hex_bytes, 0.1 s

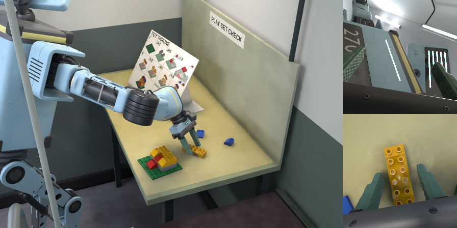R 89 962 1251, 43 85 -29, -54 -1 -84, 54. L -525 747 1593, 58 -57 -58, 12 -65 75, 110. Base. Camera 987, 0 54 84, 100 0 0

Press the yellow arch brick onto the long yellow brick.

7FA80180A800800800DEE800800800800800800000800800800
